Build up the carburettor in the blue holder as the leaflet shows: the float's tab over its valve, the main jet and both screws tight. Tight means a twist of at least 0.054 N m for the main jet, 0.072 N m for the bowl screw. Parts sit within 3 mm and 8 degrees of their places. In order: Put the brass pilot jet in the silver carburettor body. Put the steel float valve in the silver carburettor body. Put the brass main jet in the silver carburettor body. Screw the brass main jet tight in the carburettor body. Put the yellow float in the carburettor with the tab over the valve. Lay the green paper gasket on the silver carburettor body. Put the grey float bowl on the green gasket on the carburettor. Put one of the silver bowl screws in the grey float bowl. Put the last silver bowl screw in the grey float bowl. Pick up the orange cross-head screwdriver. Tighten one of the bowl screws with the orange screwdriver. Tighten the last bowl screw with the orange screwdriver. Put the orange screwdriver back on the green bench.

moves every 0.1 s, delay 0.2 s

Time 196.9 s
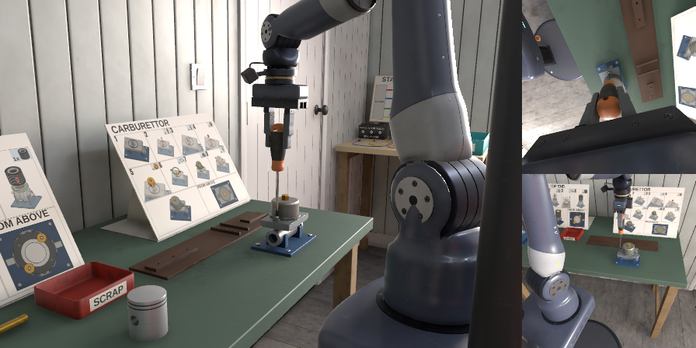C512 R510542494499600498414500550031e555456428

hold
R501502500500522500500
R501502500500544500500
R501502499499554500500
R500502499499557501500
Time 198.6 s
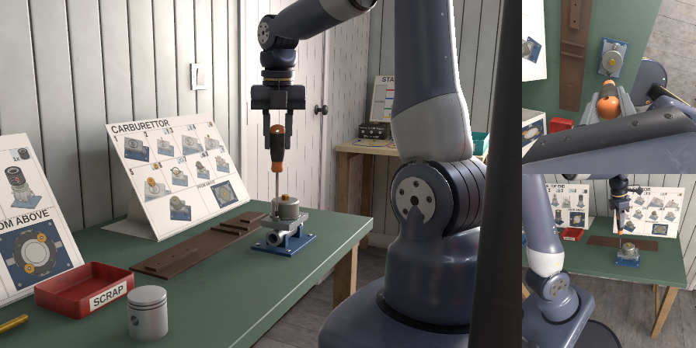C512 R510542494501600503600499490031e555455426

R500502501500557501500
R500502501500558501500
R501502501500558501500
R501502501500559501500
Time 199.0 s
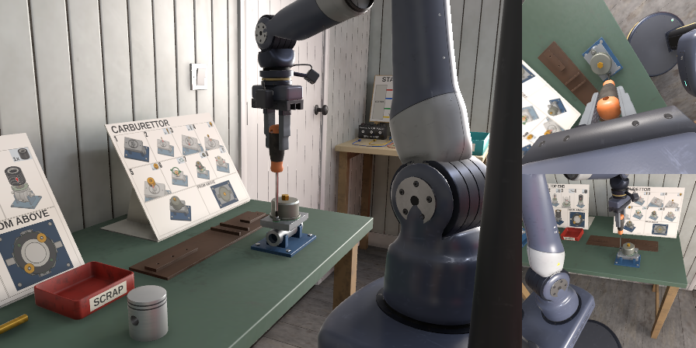C512 R510542494503600501557499418031e554456427

R501502501500557500500
R500501500500550500500
R501499500500531500500
R501496500500509500500
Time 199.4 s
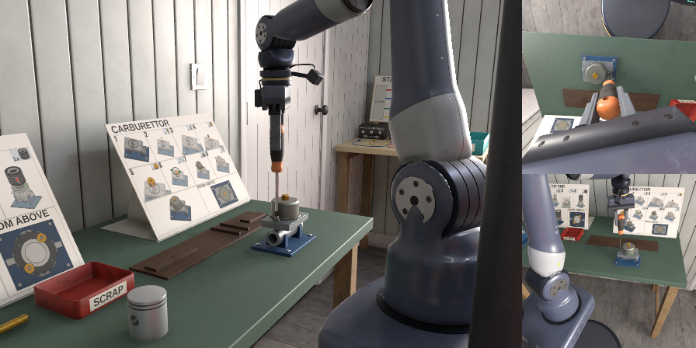C512 R510542494503600499485499401031e554456429

R500495500500485500500
R500497500501466500500
R500500499501453500500
R501500499500445500500
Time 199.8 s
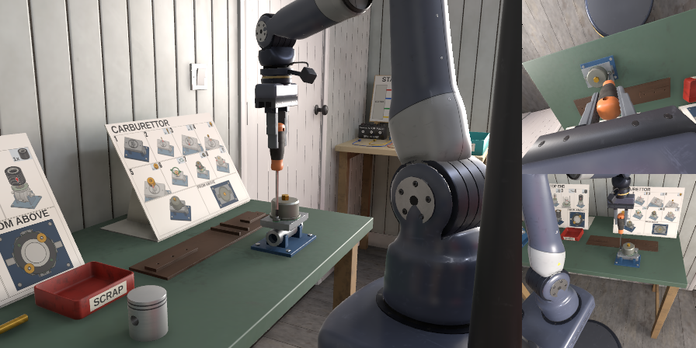C512 R510541494502600498460500408031e554456428

R501499500500443499500
R501499500500442500500
R500500499500442500500
R501500499501442500500
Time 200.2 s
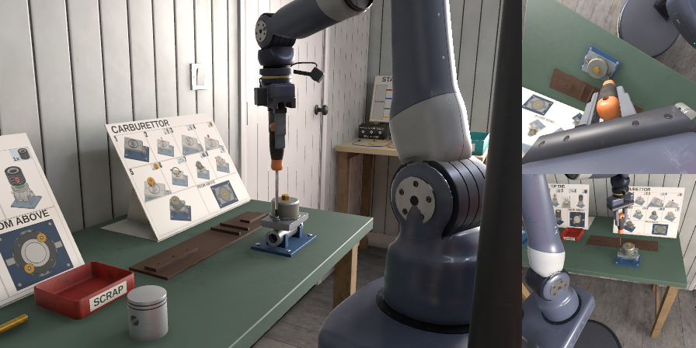C512 R510541494503600500527500404031e554456427

R501499499501442500500
R501499499500442499500
R501499500500442499500
R501500500500441500500
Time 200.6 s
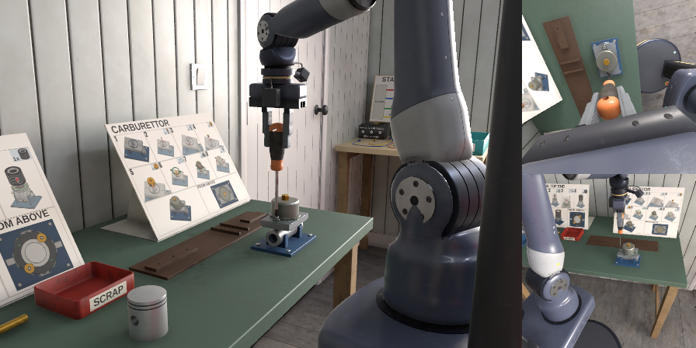C512 R510541494501600503595500470031e555455426

R501500500500442500500
R501499500501442499500
R501499500501442499500
R501500500500441500500
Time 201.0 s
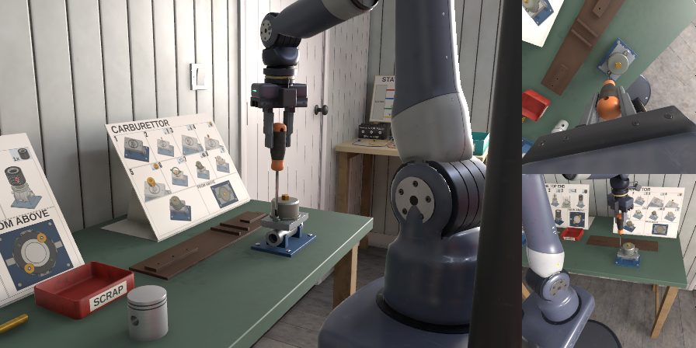C512 R510541494498600502584500555031e556455426

R501500500500441500500
R501499501501442500500
R501499501501442500500
R501500500500443499500
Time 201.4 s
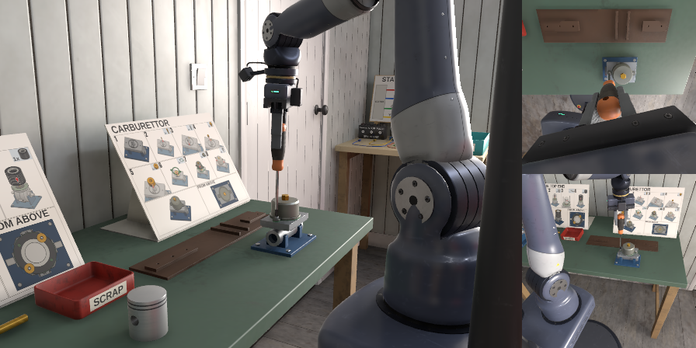C512 R510541494497600500510500599031e556455426

R500500500500444499500
R500500500501449500500
R501502500501469500500
R501504500500489500500
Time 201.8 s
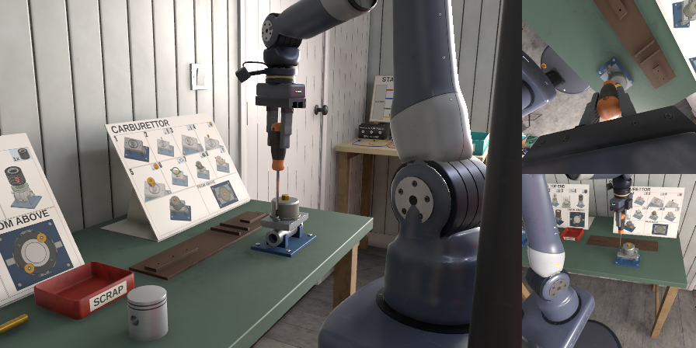C512 R510541494498600498431500572031e555456428

R500504500
hold
hold
R501502499500522500500
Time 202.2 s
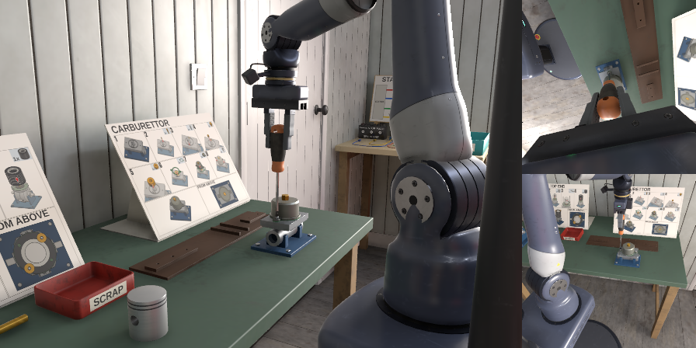C512 R510542494498600498413500550031e555456428

R501502499500544500500
R500502499500554500500
R500502499499557500500
R500502500499558501500
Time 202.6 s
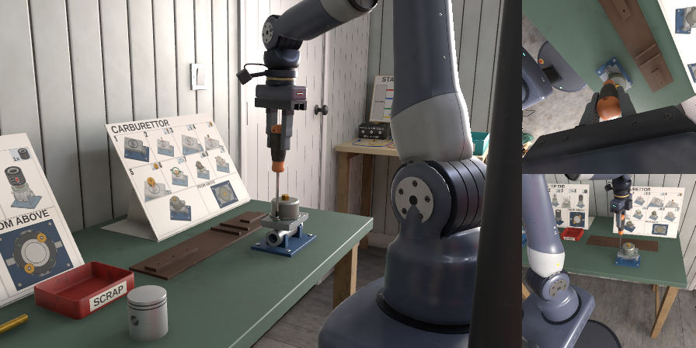C512 R510542494498600499441499581031e555456427

R501502499499558501500
R500502499500558501500
R500502499500558500500
R500502500499558501500
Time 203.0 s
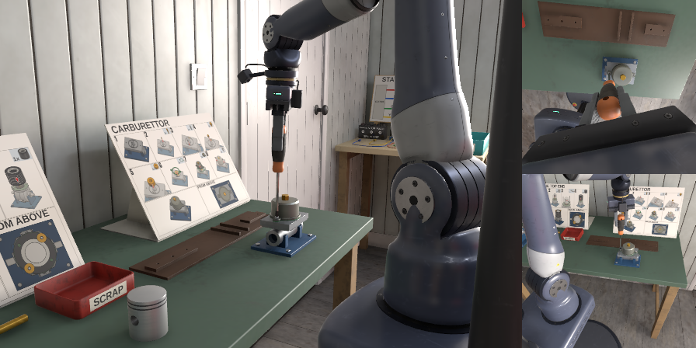C512 R510542494497600501524499597031e556455426

R500502500499558501500
R499502500499558501500
R499502500500558500500
R500502500500559501500
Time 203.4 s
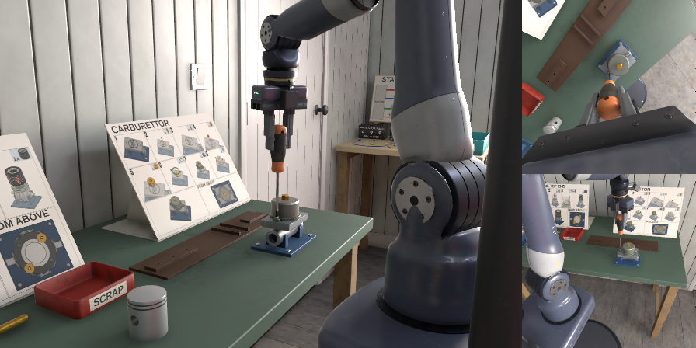C512 R510542494499600503590499545031e556455426

R500502500500558501500
R500502501500558501500
R500502501500558501500
R500502501500558501500
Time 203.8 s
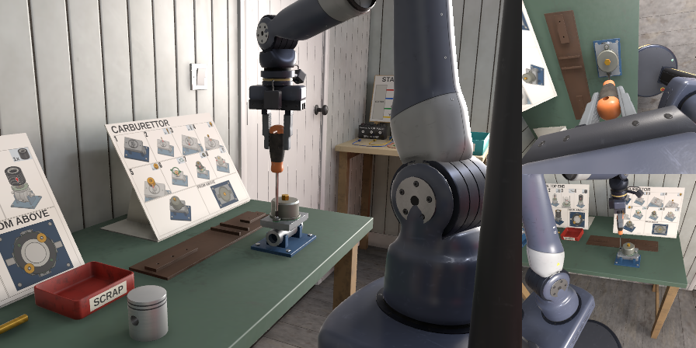C512 R510542494502600503591499459031e555455426

R500502501500559501500
R501502501500558501500
R501502501500558501500
R501502501500556500500
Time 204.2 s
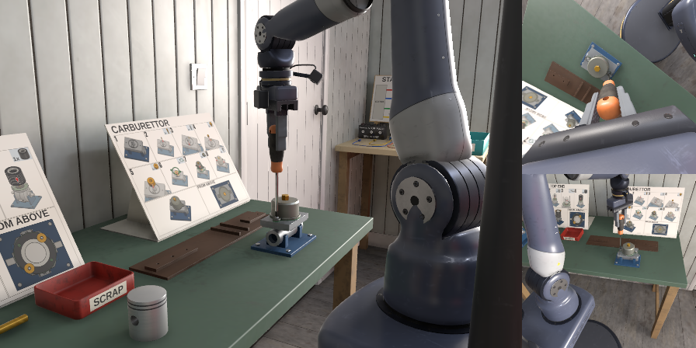C512 R510542494503600500528500404031e554456428

R500501500500550500500
R501499500500531500500
R501496500500508500500
R500495500500485500500
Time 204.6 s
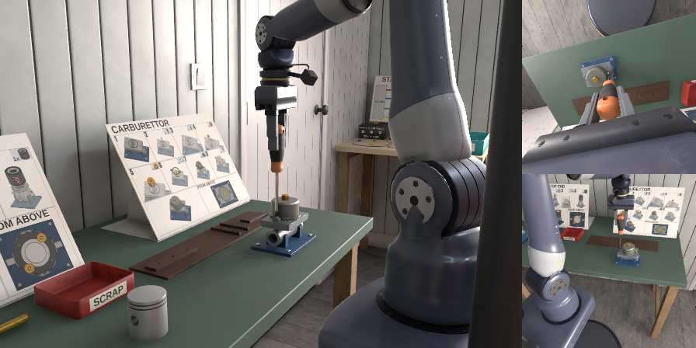C512 R510542494503600498454500411031e554456429

R500497500500466500500
R500500499500453500500
R500500499501446500500
R501499499501443500500
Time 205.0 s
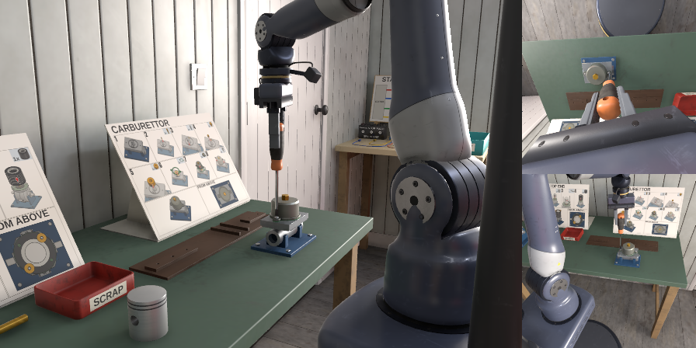C512 R510541494503600499484499401031e554456428

R501499499500443500500
R501499500500442500500
R501500500500442499500
R501500499501441499500
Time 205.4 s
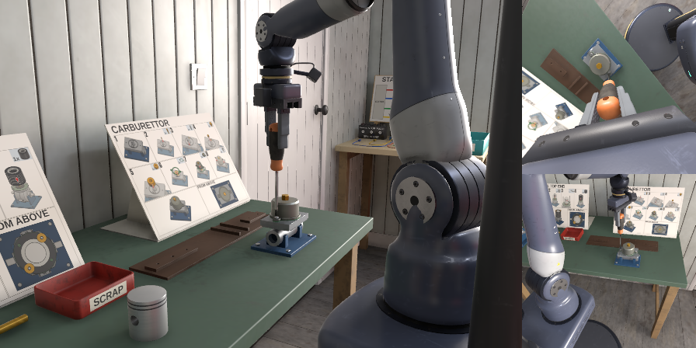C512 R510541494502600501565500424031e555456427

R501499499501442500500
R501499499500441500500
R501500500500441499500
R501500500500442499500
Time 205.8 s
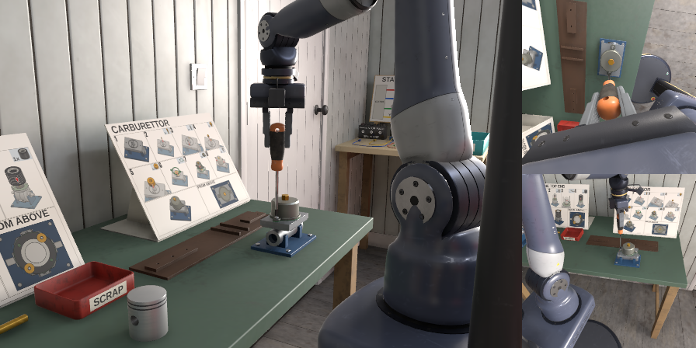C512 R510541494500600503600500502031e556455426

R501499500500442500500
R501499500500442500500
R501499500501442500500
R501500501501442500500
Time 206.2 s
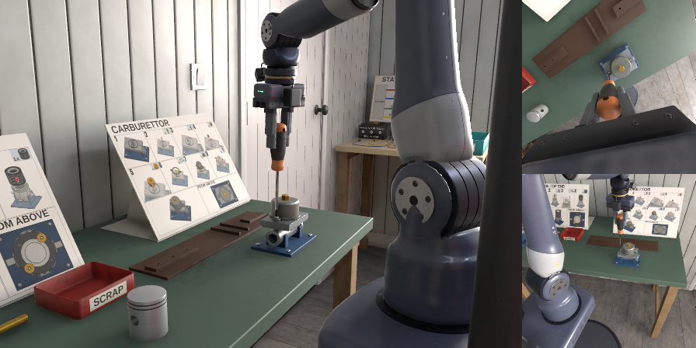C512 R510541494498600502569500572031e556455426

R501500501501442499500
R501500500500442499500
R500499500500442500500
R500499501501444500500
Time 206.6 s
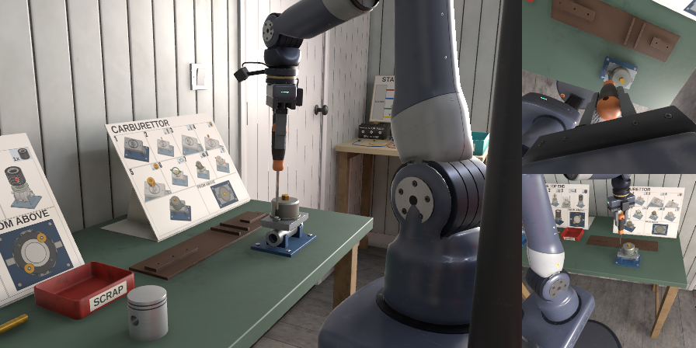C512 R510541494497600500477500597031e556455426

R501500500501451500500
R501503500500469500500
R500505500500489500500
hold
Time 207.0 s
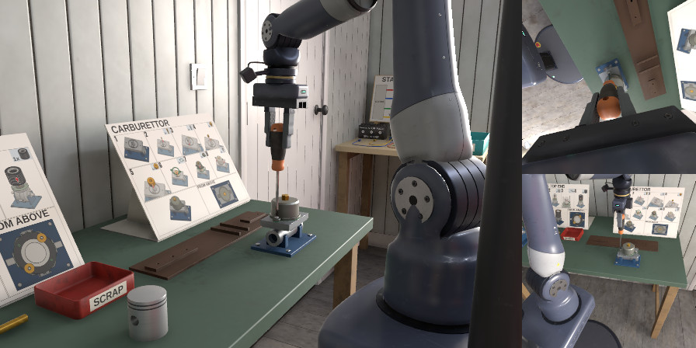C512 R510541494498600498419500558031e555456428

hold
hold
R501502500500521500500
R501502500500541500500
